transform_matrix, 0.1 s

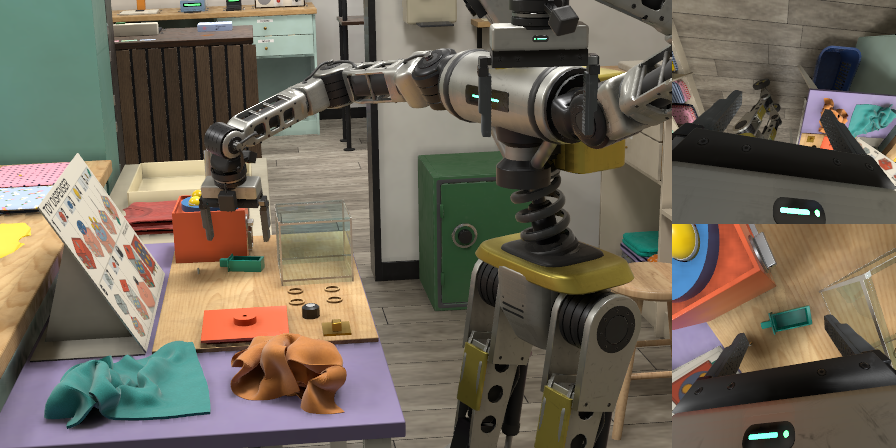R 358 -503 88, -16 -20 -97, -78 62 0, 106. L 340 420 444, 0 0 -100, 84 -54 0, 110. Base. Camera 1163 1461 697, -45 -85 -27, -88 47 -4
right matrix: -0.603 -0.782 -0.159 0.358 -0.755 0.624 -0.202 -0.503 0.257 -0.002 -0.966 0.088; gripper: 0.106
left matrix: 0.535 0.845 0.000 0.340 0.845 -0.535 -0.002 0.420 -0.002 0.001 -1.000 0.444; gripper: 0.110
base: 0.000 0.000 0.000

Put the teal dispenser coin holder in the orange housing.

right matrix: -0.603 -0.782 -0.157 0.358 -0.756 0.623 -0.202 -0.503 0.255 -0.003 -0.967 0.084
